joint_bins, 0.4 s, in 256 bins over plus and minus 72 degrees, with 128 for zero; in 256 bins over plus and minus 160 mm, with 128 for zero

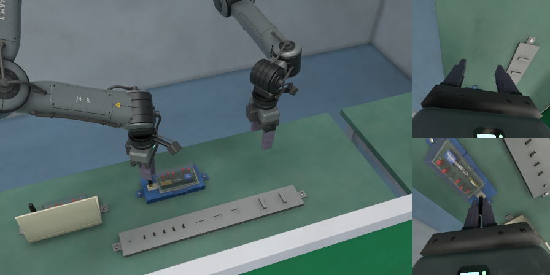R joints 55 18 -119 101 -55 -40 -71, 220 -74 80, 0 0 -100, 86 -50 0, 11. L joints -29 4 11 115 -70 -81 -28, 219 255 117, 0 0 -100, 100 0 0, 67. Torso joints 652. Base. Camera 999 -158 969, -68 22 -70, 31 95 -1

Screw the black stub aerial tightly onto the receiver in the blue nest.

127 128 127 126 130 128 126 22 128 128 128 128 128 128 128 181 128 128 128 128
